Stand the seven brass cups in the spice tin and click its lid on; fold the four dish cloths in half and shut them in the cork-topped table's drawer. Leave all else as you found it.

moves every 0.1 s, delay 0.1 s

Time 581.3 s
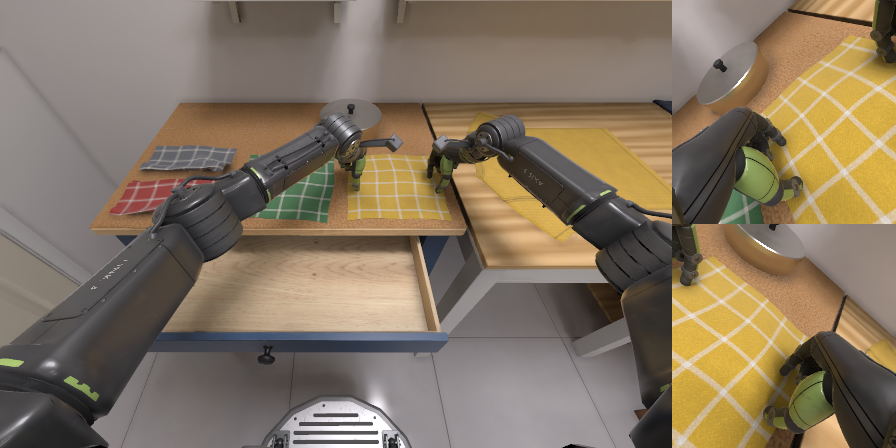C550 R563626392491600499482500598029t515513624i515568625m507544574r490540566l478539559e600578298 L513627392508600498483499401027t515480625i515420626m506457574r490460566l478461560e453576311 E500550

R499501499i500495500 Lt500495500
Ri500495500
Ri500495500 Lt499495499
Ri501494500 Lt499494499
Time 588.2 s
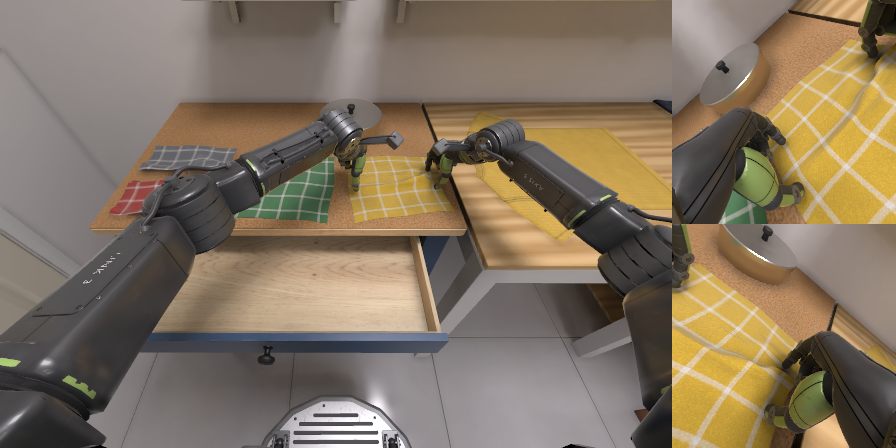C551 R563625393490599507482491598033t515515624i515581625m506543574r490540566l479539560e602579296 L513625390508600497484499401035t515488624i515419625m506457574r490460566l479461560e451573312 E500550

R499500492t500495500
R499500492t500494500
R499500493
Rt501494501
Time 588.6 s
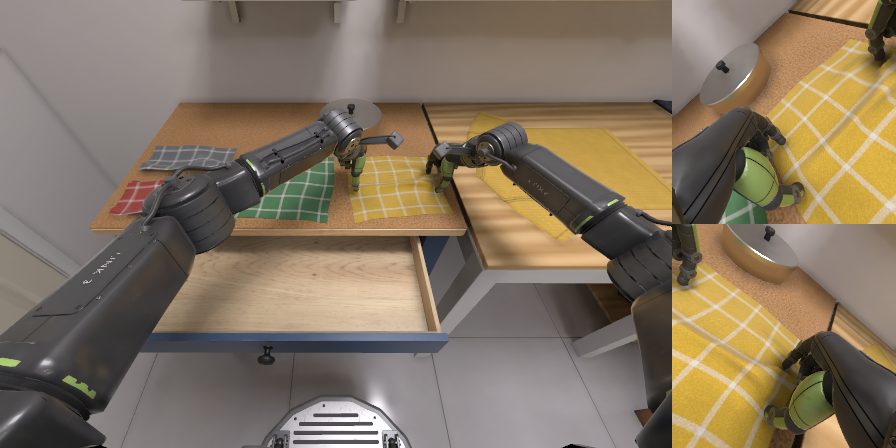C551 R563625391490599507482492598034t515513624i515581625m506543574r490540566l479539560e604580295 L513625391508600497484499401035t515488624i515419625m506457574r490460566l479461560e451573312 E500550

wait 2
R499500499
R500499499t501494500 L500499498
R500497499499499500500 L500498497
R500496500498499500500 L500498496
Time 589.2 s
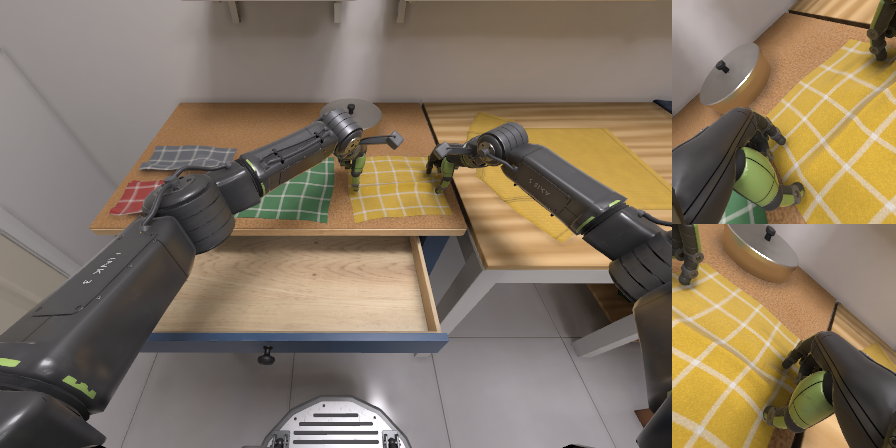C551 R563625391490599506482492598035t515513625i515581625m506543574r490540566l479539560e604579295 L513625390508600497484499401035t515488624i515419625m506457574r490460566l479461560e451573312 E500550

R499495501498500500500 L499498497501500500500
R499495501t500503500 L499499497
R500496501499500499500 L500499497
R500497501498500499500t499504500 L500499497
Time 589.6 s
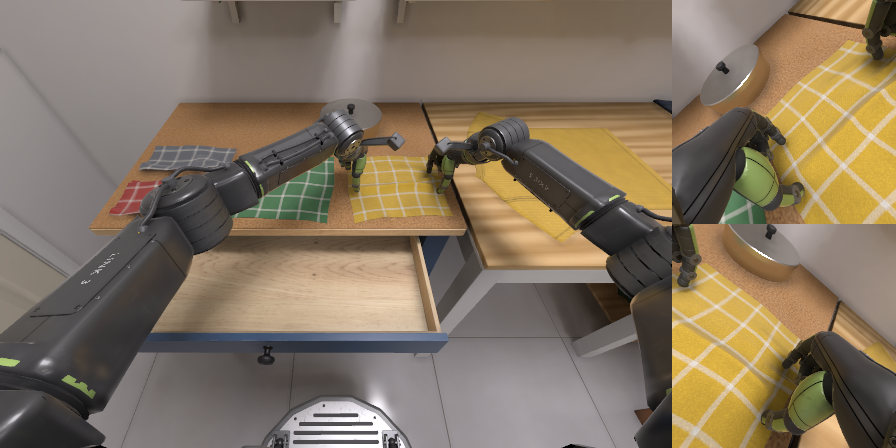C551 R563624391490599503482495598038t516509625i515581625m506543574r490540566l479539560e603578296 L513625389508600498483499401035t515488624i515419625m506457574r490460566l479461560e450573312 E500550

R499498501 L500500497
R499499501498500500500 L499501498
L499501498
R499498501499500499500 L499501499
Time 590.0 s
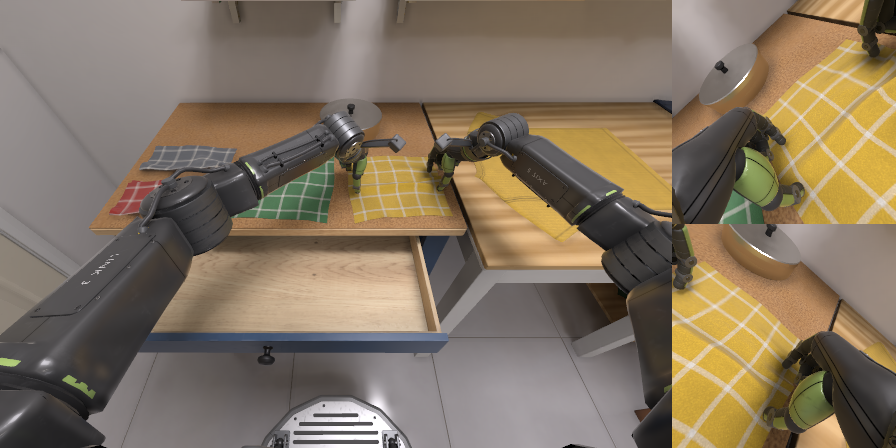C551 R563624392491600500482498598036t515512625i515581625m506543574r490540566l479539560e601578298 L513625389508600498483499401035t515488624i515419625m506457574r490460566l479461560e450574312 E500550

R499498501498500499500 L499501499
R499499501 L499501499
R499500501499499500500 L499501499
R499502500499499500500 L499501498
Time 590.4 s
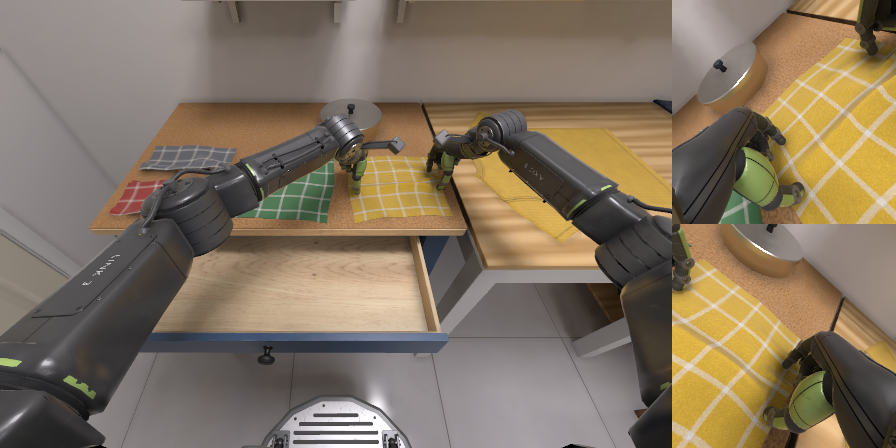C551 R563624393492600498481500598036t515512625i515581625m506543574r490540566l479539560e599577299 L513626389508600498483499401035t515488624i515419625m506457574r490460566l479461560e450574312 E500550

R499503499 L499501498
R499504499 L499501499
R499503499 L499502499t500500501
R499502499
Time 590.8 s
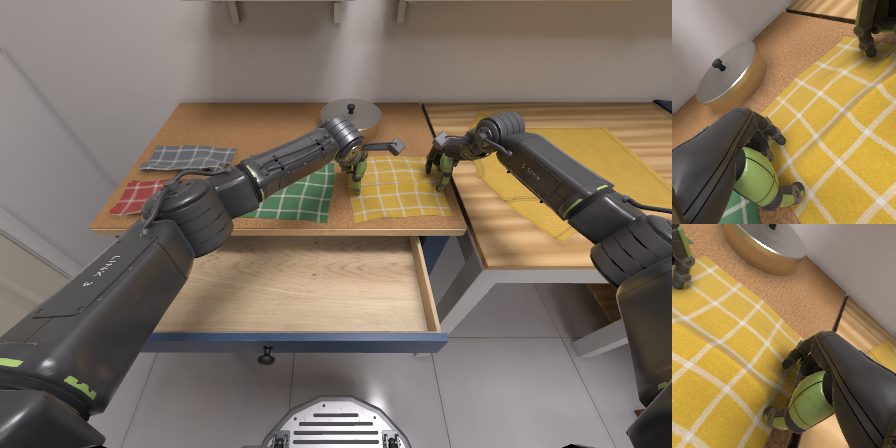C551 R563626393491600497481501598036t515512625i515581625m506543574r490540566l479539560e599578299 L514627389508600498483499401035t515488624i515419625m506457574r490460566l479461560e451574312 E500550

Lt501500501
hold
hold
L499502499501500499500
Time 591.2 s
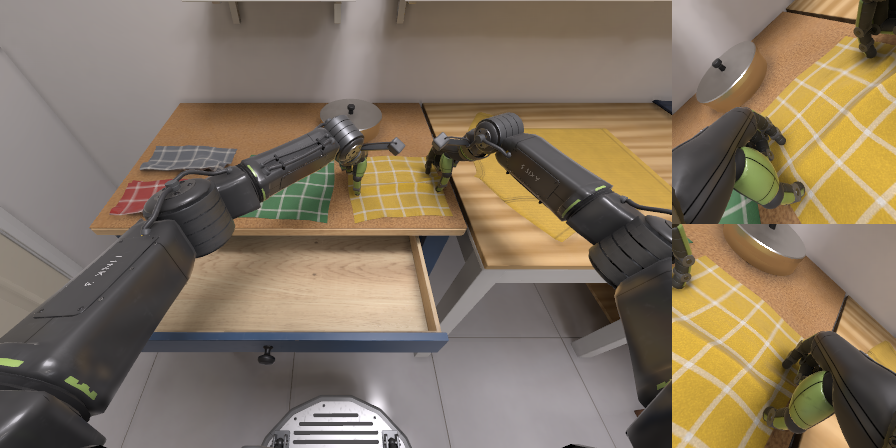C550 R563626393491600497481501598036t515512625i515581625m506543574r490540566l479539560e599578300 L514627389508600498483499401035t515487625i515419625m506457574r490460566l479461560e451574312 E500550

R500502499
Rt501501500i500500501
hold
Rt501502499 Lt500501499
hold
Rt499500500
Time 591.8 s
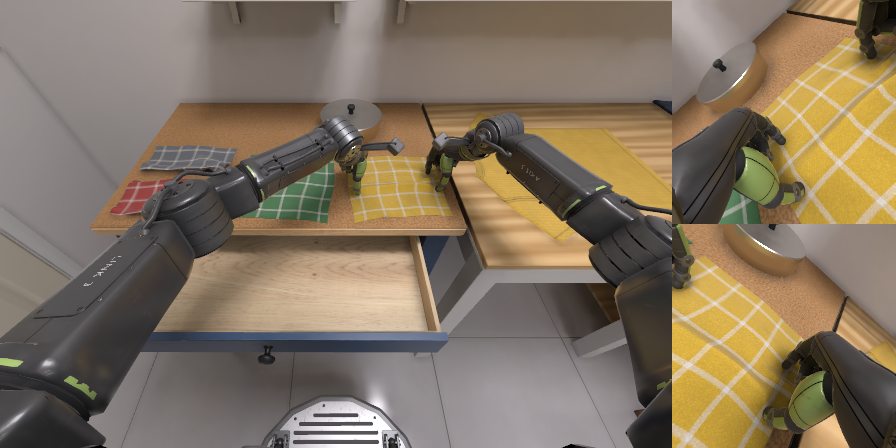C550 R563626394491600498481500598034t516513624i515580626m506543574r490540566l479539560e599578300 L514627389509600498483500401035t515488624i515419625m506457574r490460566l479461560e450575312 E500550

L499502499500500500500
Ri500502500 L499502499499500500500
hold
Lt500500501
hold
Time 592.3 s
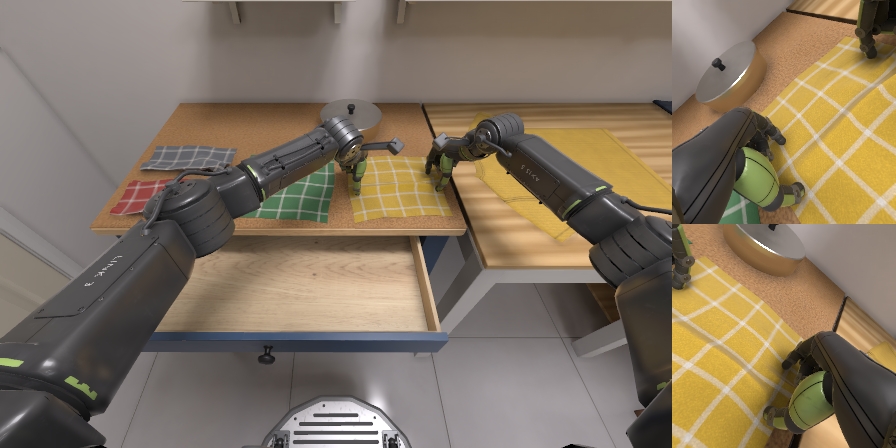C550 R563626394491600498481500598034t515513624i515580626m506543574r490540566l479539560e599578300 L514627389509600498483499401035t515488624i515419625m506457574r490460566l479461560e451575312 E500550

Ri500502499
Rt500505500i500496500 Lt500495500i500505500
Ri500495500
hold
Rt500505500i500495500 Li500505500
Ri500495500
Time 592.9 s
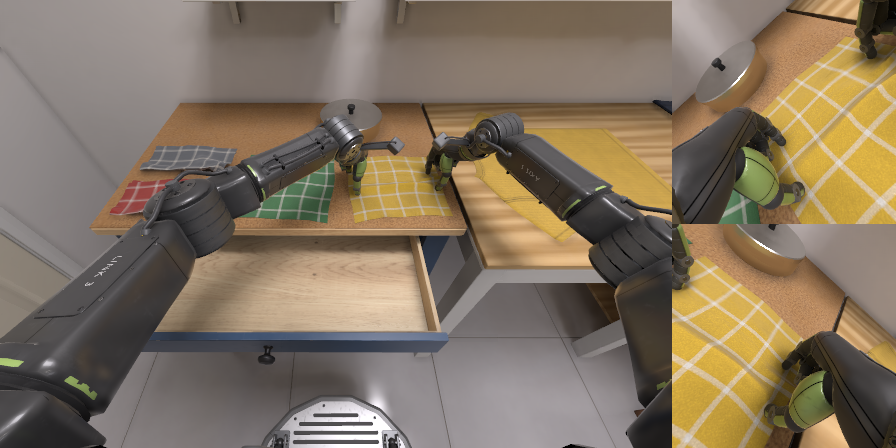C550 R563626394491600498481500598030t515516625i515580626m506543574r490540566l479539560e599578300 L514627389509600497483499401033t515487624i515421625m506457574r490460566l479461560e451574312 E500550

Rt500504500 Li500505500
Rt500505500i500495500 Lt501500500i500505500
Li500506500
Rt500505500
Rt500505500i500499500
Rt500506500 Lt500496500i501504500
Lt500492500i501508499m500500498r500500498l500500499
R500503498t500507499 Lt501487499i502513498m500500497r500500497l500500497
Rt500508499i500499499 Lt501487499i502513498m500500497l501500497
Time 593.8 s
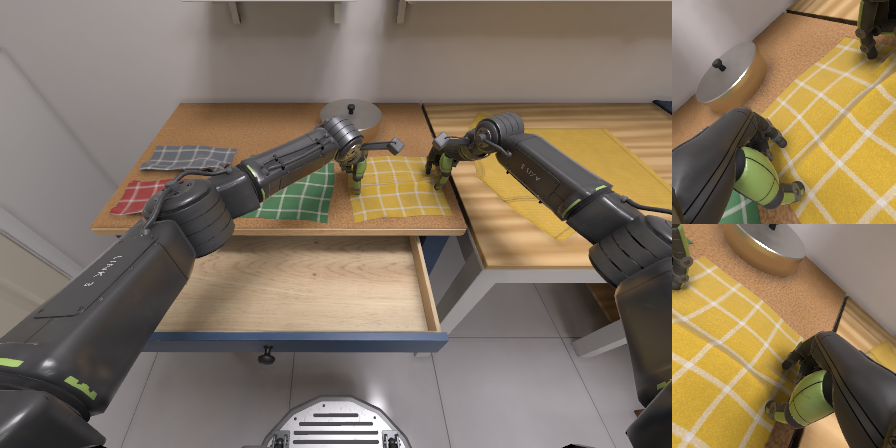C550 R563626393491600498481501598028t515520625i515581626m506543574r490540566l479539560e599578300 L514627389509600498483499401028t515486625i516428625m506457573r490460565l479461558e451575312 E500550

Rt500504499i500500499 Lt501486498i501510498m500500497r500500497
Rt501505499i501495500 Lt501486498i500506499m500500497r500500497l501499497
Rt501509498i501491500m500500497r500501498l500500498 Lt501487498i500505499m500500497r500500497
Rt501513497i501488499r500500497l501500497 Lt500503501i499498502m500500505r500500504l500500504
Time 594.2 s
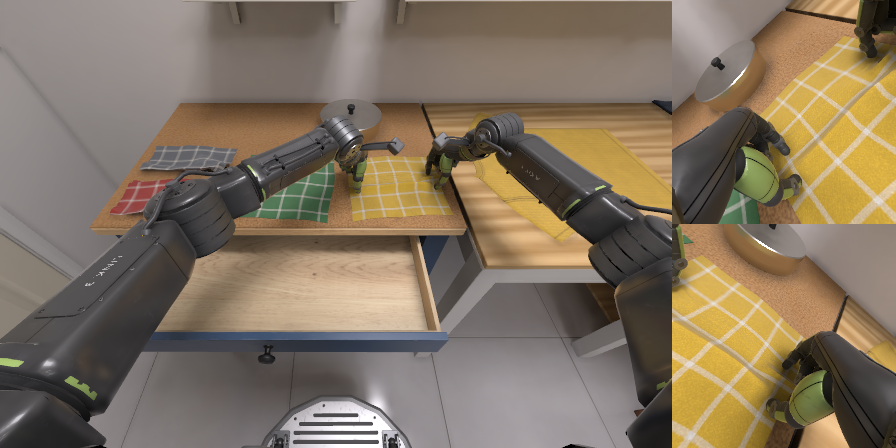C550 R563626394491600498481501598022t516524624i515579625m506543574r490540565l479539559e599578300 L514627389509600497483498401014t515477624i517439623m506457569r490460561l479460555e451575312 E500550

Ri501488499m500500497 Li499498502
Rt500507499i501489499m500500497r500500497l501501497
Rt500504500i501490499m500500497r500500497 Li499502501
R499498499500500500500t500504500i501490499m500500497l500500498 L499499499i500503501
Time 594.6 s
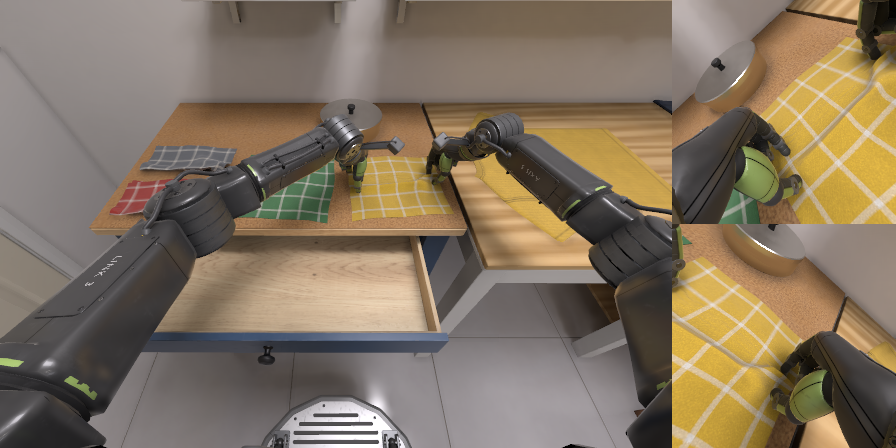C550 R563626394491600498481500598008t516535622i515572625m506543569r491540561l479540555e599578299 L514627389509600497483499401016t515479624i516438625m506457574r490460566l479461560e451574312 E500550

Rt500504499i501490498m500500497r500500497l500500498 Li500504500
Rt500505499i501493498m500500497l500500498 Lt500502500i501506500
Rt500505499i500495499m500500497r499501497l500501498 Li501506500
Rm500500497l500501498 Li501507500
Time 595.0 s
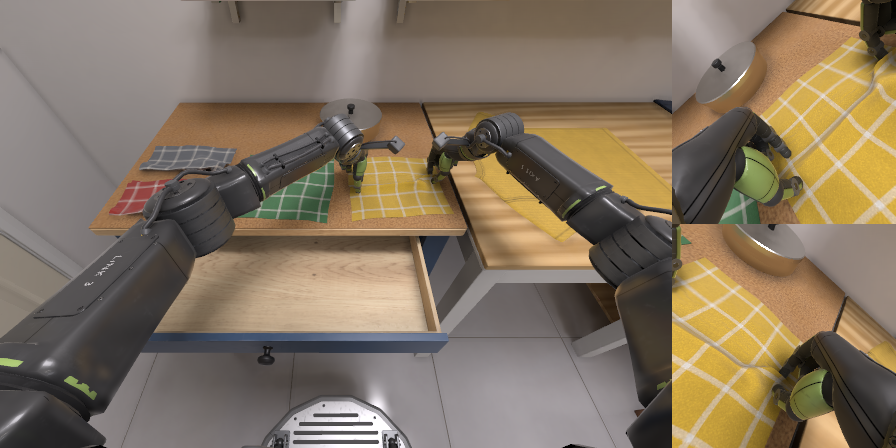C551 R563626393491600498481500598000t516540621i517562623m506543566r491540559l479540553e599578299 L514627389509600497483499401017t515481625i516441626m506457575r490460566l479461560e451574312 E500550

Rm500501498 Li501508499
Rt500503500i500498500r500501499l500501499 Li501509498
Ri500498500m500501499l500501499 Lt500496500i500506499
Ri500497500m500501499r500501499 L499499498t500491499i501507498m500500499r500500499l500500499
